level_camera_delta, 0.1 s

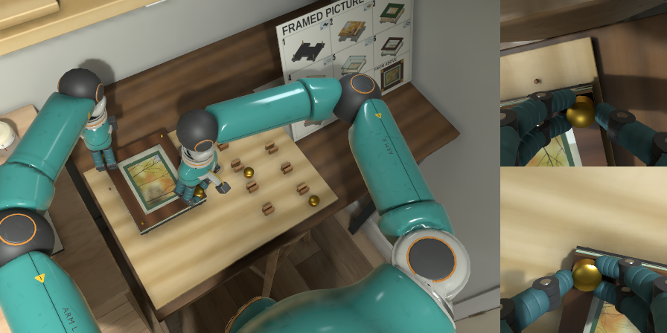R -27 859 410, 0 100 0, -67 0 -75, 15, tips 0 -16 145, 12 17 146, -12 15 146. L -236 858 482, -1 100 0, -31 -1 95, 15, tips 0 17 145, 12 -14 146, -12 -16 146. Base. Camera 1728, 9 87 48, 100 -10 0

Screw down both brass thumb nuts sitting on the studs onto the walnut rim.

R501499499500559500485t500508497i500493498m500496498 L503500500499560500485t500491497i500506498m500506498 B500500500
